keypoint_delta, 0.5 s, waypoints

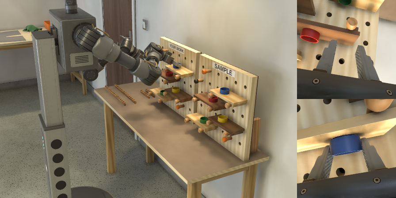R 173 711 2311, 75 55 36, -44 0 90, 49. L -13 748 2430, 64 70 32, -44 0 90, 34. Base. Camera 1076, 0 38 93, 100 1 0

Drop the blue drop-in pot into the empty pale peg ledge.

R500503500508501485493501516 L501500500499501500499501500 B500500500
